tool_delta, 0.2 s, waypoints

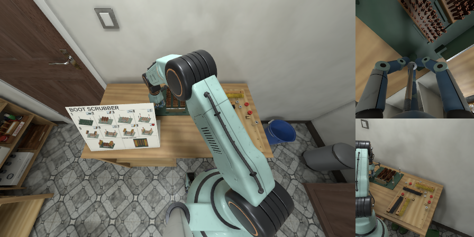R -136 683 458, -3 100 1, 32 2 -95, 15, tips 0 -21 147, 11 3 145, -14 0 145. Base. Head 0 62. Camera 741, 0 88 47, 100 0 0

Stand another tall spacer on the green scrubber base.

R500509500498500500506t500532482i468485474m533489474 B500500500
